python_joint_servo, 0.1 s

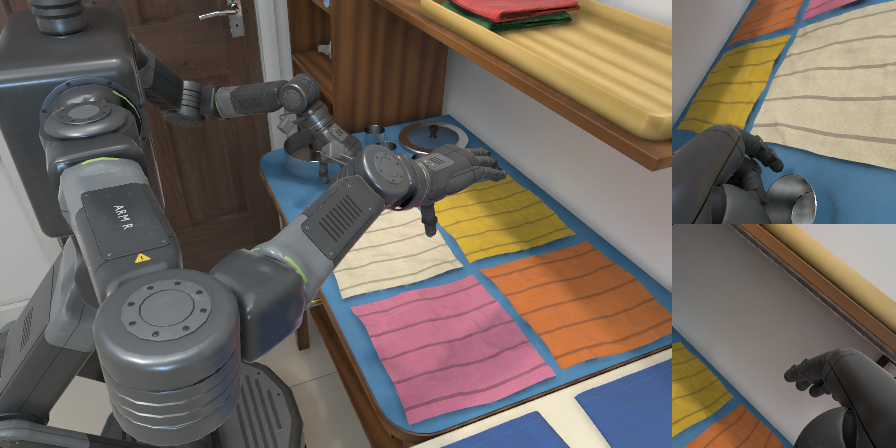R joints 90 85 -95 128 -144 28 -125, 478 -280 1022, 47 17 -86, 81 29 50, 96, tips 15 -12 123, 21 106 124, 4 106 125, -13 107 122, -28 104 102. L joints 30 37 -38 107 49 -67 -3, 453 135 806, 0 0 -100, -71 71 0, 51, tips 15 -2 124, 15 -92 125, 6 -44 74, -10 -40 66, -21 -39 59. Torso joints 292. Base. Camera 105 -822 1470, 26 75 -61, 94 -35 -3
right.servo_j([1.573, 1.479, -1.652, 2.226, -2.516, 0.497, -2.173])
right.gripper.move(0.096)
right.move_thumb(0.015, -0.012, 0.123)
right.move_index(0.021, 0.106, 0.124)
right.move_middle(0.004, 0.106, 0.125)
right.move_ring(-0.013, 0.107, 0.122)
right.move_little(-0.028, 0.104, 0.102)
left.servo_j([0.524, 0.644, -0.668, 1.875, 0.847, -1.172, -0.047])
left.gripper.move(0.051)
left.move_thumb(0.015, -0.002, 0.124)
left.move_index(0.015, -0.092, 0.125)
left.move_middle(0.006, -0.044, 0.074)
left.move_ring(-0.010, -0.040, 0.066)
left.move_little(-0.021, -0.039, 0.059)
torso.move(0.292)
base.move(0.000, 0.000, 0.000)

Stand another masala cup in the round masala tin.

left.gripper.move(0.043)
left.move_thumb(0.015, -0.007, 0.124)
left.move_index(0.015, -0.086, 0.125)
left.move_little(-0.021, -0.039, 0.060)
